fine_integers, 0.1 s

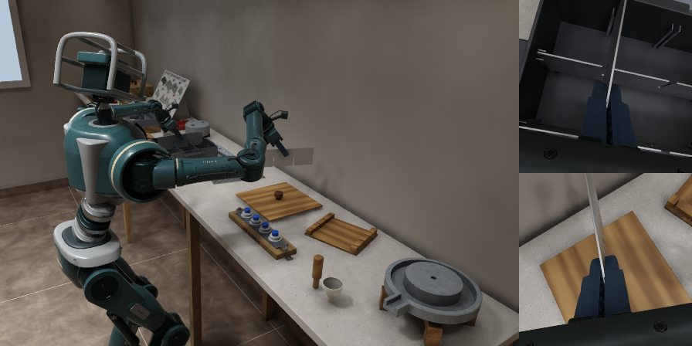R 635 -170 220, 56 -25 -79, -41 -91 0, 2. L 555 517 103, 60 -6 -80, -10 -100 0, 2. Base. Camera -389 -1299 777, 58 72 -39, 79 -61 4
63476,-17002,22029,27914,-6009,9474,174,55474,51711,10329,29452,-1450,9811,175,0,0,0

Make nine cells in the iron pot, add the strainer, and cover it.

63429,-17004,22117,27908,-6011,9489,0,55473,51712,7628,29446,-1451,9831,0,1,0,0
